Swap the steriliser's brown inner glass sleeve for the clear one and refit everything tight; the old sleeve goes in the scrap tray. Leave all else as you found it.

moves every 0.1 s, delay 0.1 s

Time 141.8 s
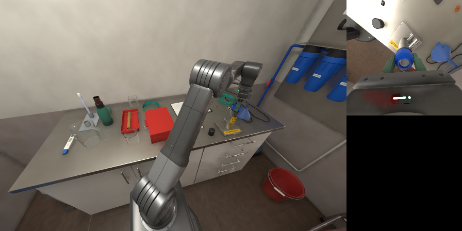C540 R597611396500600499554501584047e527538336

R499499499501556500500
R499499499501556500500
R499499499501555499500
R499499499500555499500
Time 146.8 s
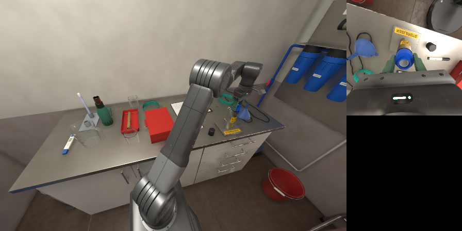C540 R597611396500600500419500442047e527538336

R499498499500500500490
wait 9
R498497499500521500500
R498498499500541500500
R498498499500549500500
R499498499500550500500
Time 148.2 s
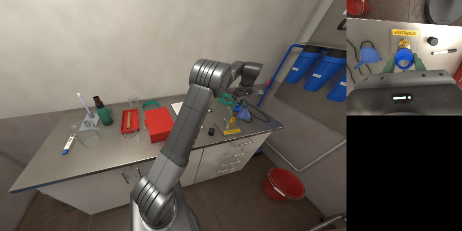C540 R597611396500600500405500468047e526538336

R499498499500550500500
R499498499500550500500
R499498499500549500500
R499498499500549500500
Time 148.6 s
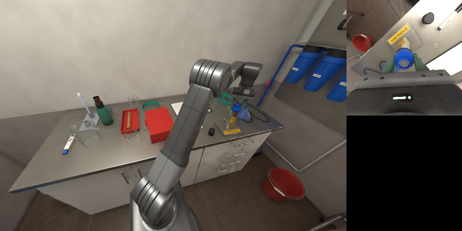C540 R597611396500600500409500540047e526538336

R499498499500550500500
R499497499500550500500
R499497499500550500500
R499497499500550500500
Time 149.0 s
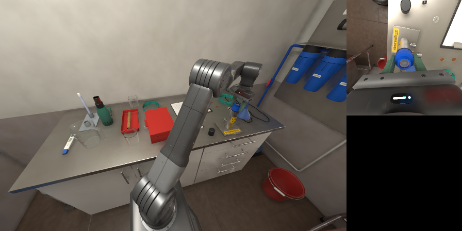C540 R597611396500600500459500591047e526538336

R499497499500550500500
R499497499500550500500
R499497499500550500500
R499497498500546500500
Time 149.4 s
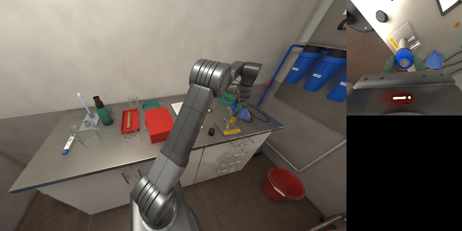C540 R597611396500600500532500595047e526538336

R499497498500529500500
R499497498500511500500
hold
hold
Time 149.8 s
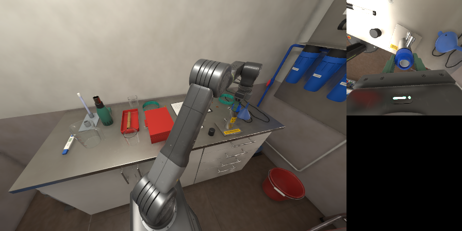C540 R597611396500600500569500572047e526538336

hold
hold
R499497498500510500500
R499497498500519500500
R499497498500523500500
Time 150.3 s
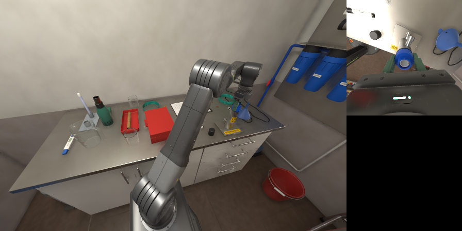C540 R597611396500600500576500565047e526538336

R499497498500523500500
R499497498500523500500
R499497498500522500500
R499497498500514500500
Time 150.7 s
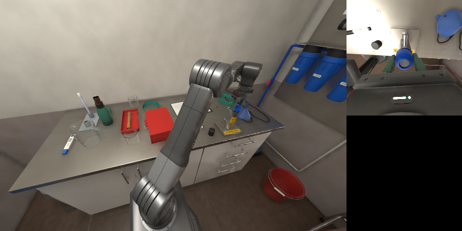C540 R597611396500600500593500536047e526538336

hold
hold
R499497498500509500500
R499498498500516500500
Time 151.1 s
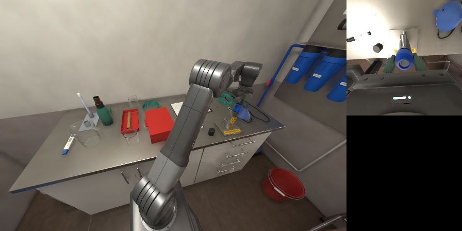C540 R597611396500600500596500527047e526538336

R499498498500513500500
hold
hold
R499498498500501500517
